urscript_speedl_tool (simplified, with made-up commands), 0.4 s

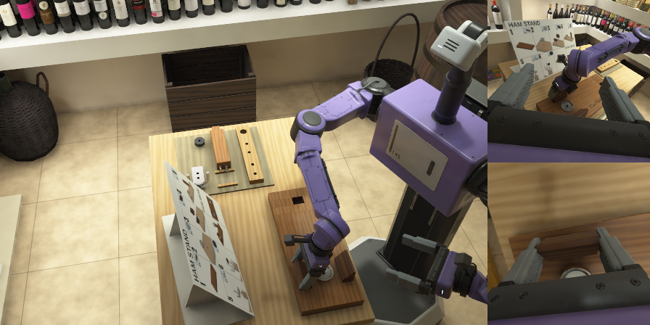R 149 1245 721, -31 95 -6, -19 0 98, 75. L 343 969 599, -83 19 52, 53 -1 85, 94. Camera 1311, -1 73 68, 100 1 0

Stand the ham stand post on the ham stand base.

right: speedl(in_tool([0.001, 0.001, -0.008, 0.00, 0.00, 0.00]), a=5)
right: rq_move(16)
left: speedl(in_tool([0.000, 0.000, 0.000, 0.00, 0.00, 0.00]), a=5)
left: rq_move(0)
